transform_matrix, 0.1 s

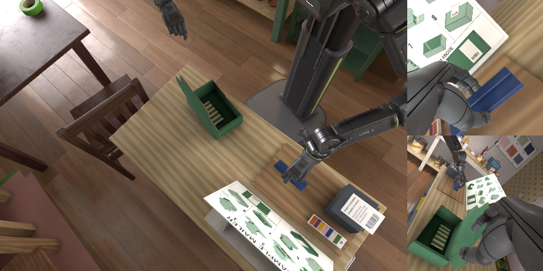R 467 -182 299, 1 24 -97, 5 97 24, 19, tips 13 18 104, 13 61 106, 5 36 62, -8 34 56, -18 33 50. L 397 406 64, 5 1 -100, -98 -19 -5, 31, tips 12 -18 104, 20 -61 105, 5 -61 105, -8 -36 47, -18 -35 43. Base. Camera 703 516 1071, -11 -38 -92, -85 52 -11
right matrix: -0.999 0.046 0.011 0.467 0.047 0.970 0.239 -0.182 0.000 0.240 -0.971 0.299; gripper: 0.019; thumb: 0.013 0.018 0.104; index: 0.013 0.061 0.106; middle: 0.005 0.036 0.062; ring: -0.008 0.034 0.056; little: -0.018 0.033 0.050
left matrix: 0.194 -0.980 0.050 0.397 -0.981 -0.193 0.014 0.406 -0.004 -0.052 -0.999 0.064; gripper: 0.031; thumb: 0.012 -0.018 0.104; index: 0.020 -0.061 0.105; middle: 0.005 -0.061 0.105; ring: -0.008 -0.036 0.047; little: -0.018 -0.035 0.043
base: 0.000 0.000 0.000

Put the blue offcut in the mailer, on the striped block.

right matrix: -0.999 0.046 0.012 0.467 0.048 0.970 0.240 -0.182 0.000 0.240 -0.971 0.299; index: 0.013 0.061 0.105; little: -0.017 0.033 0.049
left matrix: 0.160 -0.986 0.048 0.407 -0.987 -0.160 0.013 0.364 -0.005 -0.050 -0.999 0.080; gripper: 0.016; thumb: 0.014 -0.040 0.097; index: 0.019 -0.050 0.102; middle: 0.004 -0.050 0.101
